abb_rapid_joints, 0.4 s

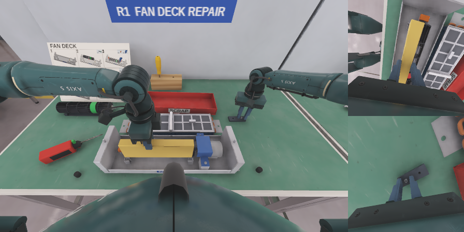R joints 90 42 -113 66 -79 74 40, 543 -336 26, -8 -1 -100, 31 95 -3, 20. L joints 94 33 -93 124 -87 86 1, 331 78 137, -2 -2 -100, 100 0 -2, 25. Torso joints 367. Base. Head 0 47. Camera 109 0 495, 68 0 -73, 0 -100 0
T_ROB_R: MoveAbsJ [90.3,42.1,-113.0,66.4,-78.8,74.0,39.9], vmax, fine, tool0;
T_ROB_R: g_MoveTo 19.8;
T_ROB_L: MoveAbsJ [93.9,33.2,-93.5,124.3,-87.1,85.7,0.6], vmax, fine, tool0;
T_ROB_L: g_MoveTo 25.2;
Set_torso [367.2];
Set_base [0.0,0.0,0.0];
Set_head [-0.1,47.1];

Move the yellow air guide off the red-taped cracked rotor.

T_ROB_R: MoveAbsJ [90.3,42.1,-112.9,66.3,-78.8,74.0,39.9], vmax, fine, tool0;
T_ROB_L: MoveAbsJ [98.9,32.2,-90.2,114.7,-80.6,89.8,-7.7], vmax, fine, tool0;
T_ROB_L: g_MoveTo 0.2;
Set_base [0.0,-0.1,0.0];
Set_head [0.0,47.0];
